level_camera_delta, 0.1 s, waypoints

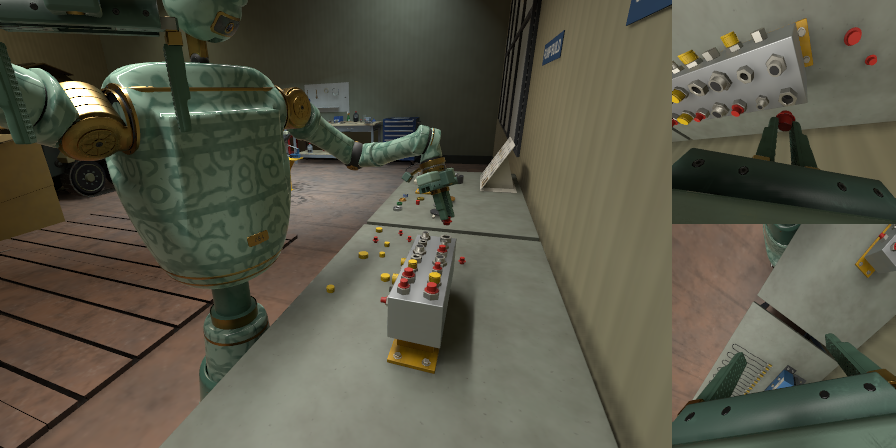R -201 12 314, 0 100 0, 88 0 47, 110. L 291 307 884, 24 91 -34, 79 2 61, 17. Base. Camera 1395, -1 34 94, 100 4 0

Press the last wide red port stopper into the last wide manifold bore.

R499500500501500500500 L503508500501499500483
